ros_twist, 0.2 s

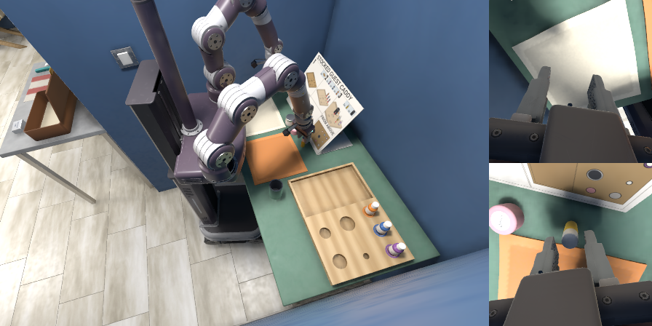R 422 83 73, 16 12 -98, 61 -79 0, 35. L 288 329 180, 0 1 -100, -34 -94 -1, 48. Base. Camera 194 -629 973, -5 54 -84, 100 -1 -7

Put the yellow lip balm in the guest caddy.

right_twist: {linear: {x: 0.020, y: 0.014, z: -0.099}, angular: {x: 0.01, y: -0.04, z: 0.00}}
right_gripper: {position: 0.030}
left_twist: {linear: {x: 0.002, y: 0.001, z: -0.001}, angular: {x: 0.00, y: 0.00, z: 0.00}}
left_gripper: {position: 0.048}
cmd_vel: {linear: {x: 0.000, y: 0.000}, angular: {z: 0.00}}
